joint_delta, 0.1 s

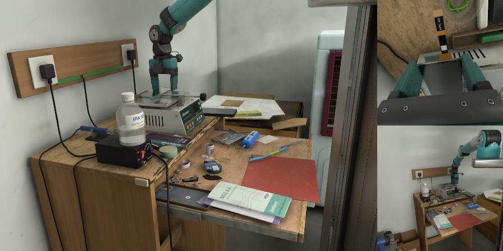R joints 59 91 37 0 52 -103, 551 -626 198, 0 0 -100, -71 71 0, 67. Torso joints 872. Camera 871 449 420, -34 -88 -32, -93 37 -5

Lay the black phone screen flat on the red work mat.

R500490515500495501495
